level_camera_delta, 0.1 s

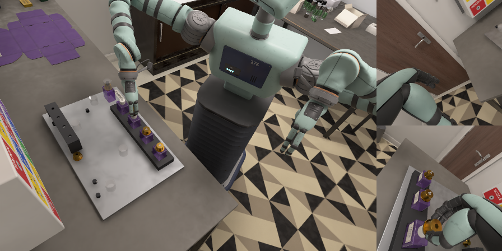R -110 667 594, -1 100 0, 17 0 -99, 18, tips 13 23 104, 21 53 105, 6 54 105. L 338 473 373, 0 100 0, 50 0 87, 81, tips 13 10 103, 18 -89 104, 3 -90 105. Base. Camera 784, 11 77 63, 99 -14 0

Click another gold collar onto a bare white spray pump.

R501504500500500499485t501514496i499495499m500494498 L499500500 B500500500
